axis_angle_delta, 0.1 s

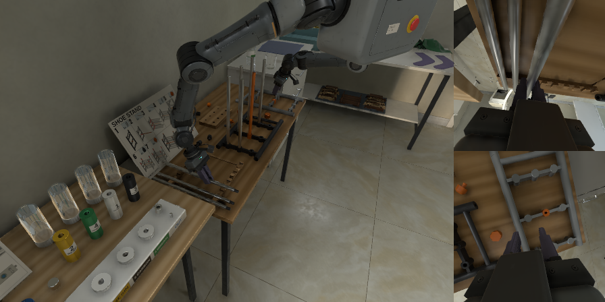R 597 -216 138, 36 -5 -93, 39 -90 19, 40. L 217 469 62, -42 -26 -87, 50 -87 2, 15. Base. Camera -514 846 862, 66 -42 -62, -54 -84 0

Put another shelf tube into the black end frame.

right position: 0.0 -0.1 0.0; rotation: -0.90 0.19 -0.39 0.1
left position: -0.8 -2.0 2.5; rotation: -0.49 -0.70 -0.52 6.2; gripper: 0.0
base: 0.0 0.0 0.0
